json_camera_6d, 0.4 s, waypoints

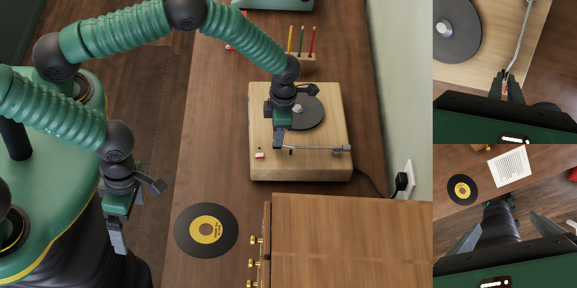R -176 162 1267, 0 64 77, -20 75 -63, 110. L 167 -14 1694, 0 64 77, 0 77 -64, 13. Camera 1417, 0 -64 -77
{"right": {"position": [-0.176, 0.162, 1.267], "rotation": [0.980, 0.153, -0.124, -0.197, 0.753, -0.628], "gripper": 0.110}, "left": {"position": [0.167, -0.014, 1.694], "rotation": [1.000, 0.000, 0.000, 0.000, 0.770, -0.639], "gripper": 0.013}}

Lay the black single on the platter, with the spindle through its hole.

{"right": {"position": [-0.176, 0.162, 1.267], "rotation": [0.980, 0.153, -0.125, -0.197, 0.754, -0.627], "gripper": 0.110}, "left": {"position": [0.167, -0.016, 1.688], "rotation": [1.000, -0.006, 0.006, 0.009, 0.769, -0.639], "gripper": 0.022}}
